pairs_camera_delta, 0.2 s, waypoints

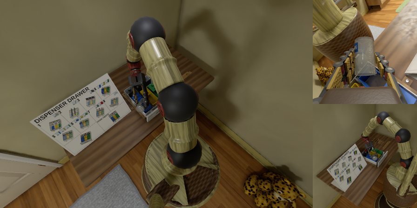R -87 0 841, 19 98 2, -92 17 35, 49. Base. Camera 862, 0 -49 -87

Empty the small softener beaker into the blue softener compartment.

position x=+1 y=+0 z=+0 rotation rx=-0.6 ry=-2.2 rz=+0.1 grip=-5 | base forward=+0 left=+0 turn_left=+0.0
